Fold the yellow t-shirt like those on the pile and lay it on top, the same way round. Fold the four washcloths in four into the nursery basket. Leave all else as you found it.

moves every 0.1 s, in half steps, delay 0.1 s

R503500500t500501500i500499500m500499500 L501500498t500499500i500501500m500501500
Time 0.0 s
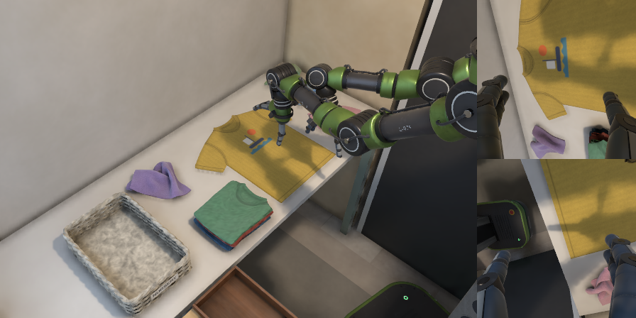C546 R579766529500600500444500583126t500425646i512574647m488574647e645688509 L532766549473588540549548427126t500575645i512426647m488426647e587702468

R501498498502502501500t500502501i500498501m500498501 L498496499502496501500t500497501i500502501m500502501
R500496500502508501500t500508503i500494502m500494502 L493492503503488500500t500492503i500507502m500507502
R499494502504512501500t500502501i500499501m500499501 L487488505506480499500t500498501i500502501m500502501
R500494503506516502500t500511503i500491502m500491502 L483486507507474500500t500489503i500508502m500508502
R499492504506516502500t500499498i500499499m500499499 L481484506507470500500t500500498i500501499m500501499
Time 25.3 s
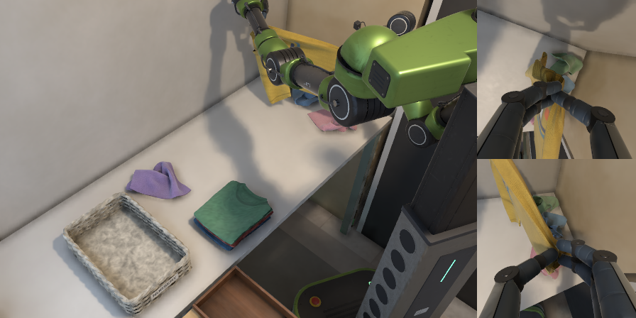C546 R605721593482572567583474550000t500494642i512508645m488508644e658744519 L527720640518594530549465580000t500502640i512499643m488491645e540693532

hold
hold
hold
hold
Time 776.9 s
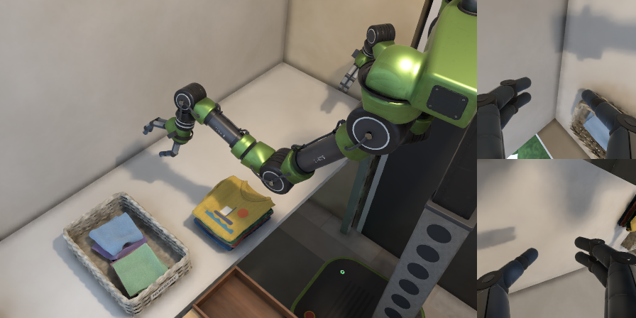C546 R608760600452585477464457417051t500465646i512534647m488534647e648750528 L440756518427564524548573451070t500544646i512457647m488457646e536733463

R501494498 L600482580511504508500i500498500
R501494498t500497500i500504500m500504500 L604484575513502506500t500502500i500498500m500498500
R501494498t500497500 L606484572513502506500
R501494498t500496500i500504500m500504500 L609486567511504505500t500502500i500498500m500498500
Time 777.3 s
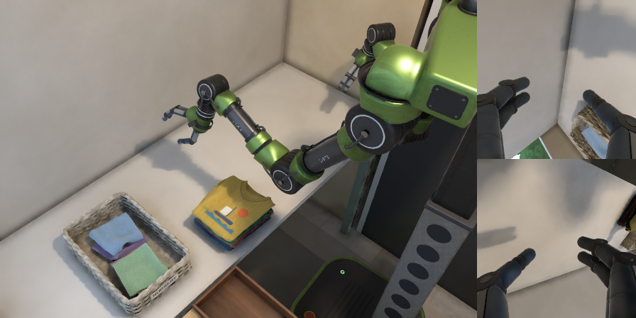C546 R608759600452585477464457417059t500462646i512537647m488537647e647750528 L454753530425560529545577454074t500546646i512455647m488455646e544736465

R501494498 L610488563511504505500
R503494500t500497500i500504500m500504500 L612490557512504504500t500502500i500498500m500498500
R503494500 L612490552514504505500m500498500
R501494498t500497500i500504500m500504500 L613492545515504503500t500502500i500498500m500498500
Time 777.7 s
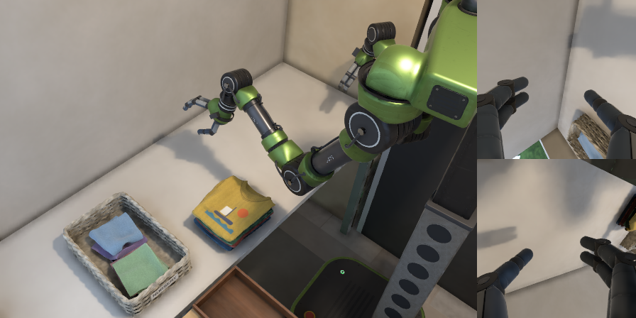C546 R608758601452585477464457417066t500458646i512541647m488541647e647750529 L471751540424556533542581458077t500548646i512453647m488454646e552739466

R501494498t500497500 L612492539513504502500m500498500
Rt500496500i500504500m500504500 L610494535513504502500t500502500i500498500m500498500
R501494498 L607494529512504501500
Rt500496500i500504500m500503500 L605496525512504501500t500502500i500498500m500498500
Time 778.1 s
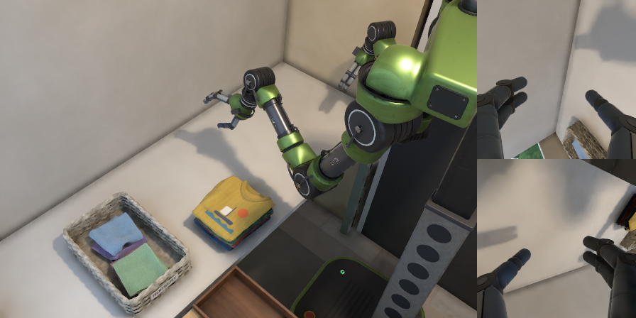C546 R608757601452585477464457417073t500454646i512545647m488545647e647750529 L487750547424553538540584463081t500550646i512452647m488451647e560742465

R502496497 L601496520513502499500i500498500
R502496497t500496500i500503500m500504500 L596498516513502499500t500502500i500498500m500498500
Rm500503500 L590498512513502499500i500498500
R501496498t500497500i500503500m500504500 L585498508510504500500t500502500i500498500m500498500
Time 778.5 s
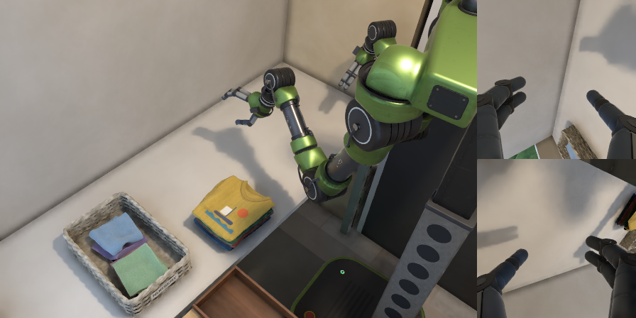C546 R608757601452585477464457417080t500450646i512548647m488548647e647750529 L503749550425550543539586468085t500552646i512450647m488450647e567745462

Ri500503500 L578498504510504500500
Rt500497500i500504500m500504500 L572500502508502499500t500502500i500498500m500498500
R500498497t500497500 L566498500508502499500
L557500499508502499500
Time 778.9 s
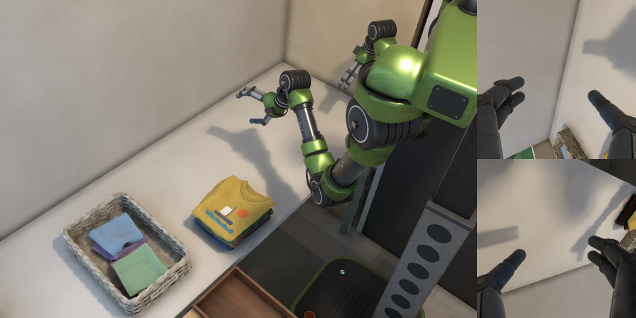C546 R608756601452585477464457417087t500448646i512552647m488552647e647750530 L514749552425548546539588472088t500553646i512448647m488448647e572746458

L540498499
L524500497
R501500498
hold
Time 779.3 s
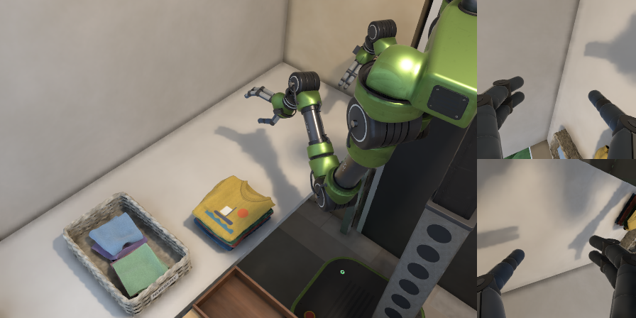C546 R608756600452585477464457417090t500446646i512553647m488553647e647750530 L521749552426547548539588474089t500554646i512447647m488448647e574747456

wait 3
L500500497
L498502496
hold
hold
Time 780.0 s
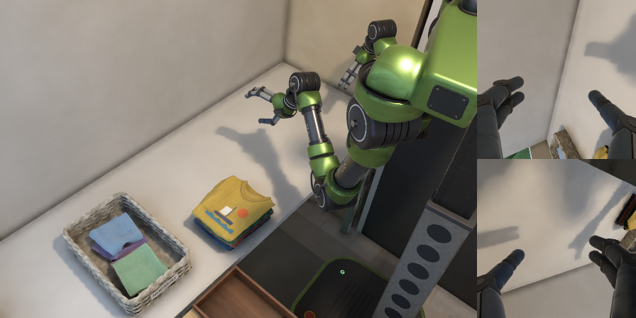C546 R608756601452585477464457417090t500446646i512553647m488553647e647750530 L521749552426547548539588474089t500554646i512447647m488448647e574747456

hold
hold
hold
hold
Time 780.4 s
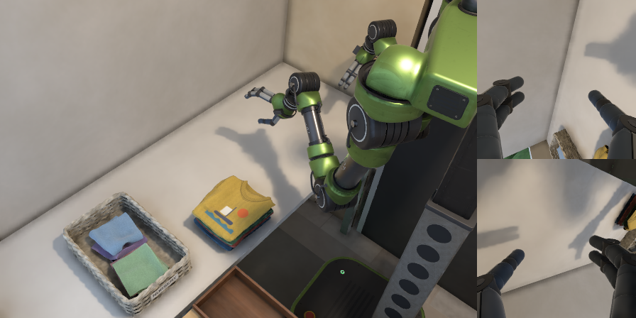C546 R608756601452585477464457417090t500446646i512553647m488553647e647750530 L520749552426547548539588474089t500554646i512447647m488448647e574747455

hold
hold
hold
hold
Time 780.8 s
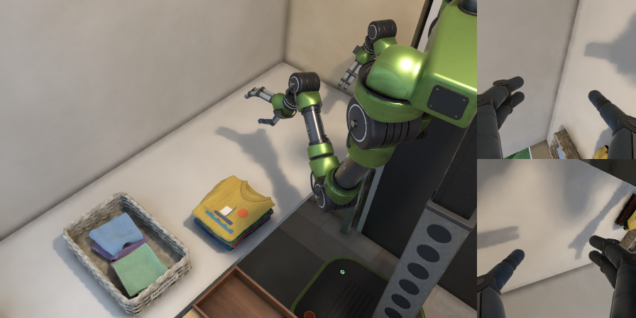C546 R608756601452585477464457417090t500446646i512553647m488553647e647750530 L520749551426547548539588474089t500554646i512447647m488448647e574747455

done
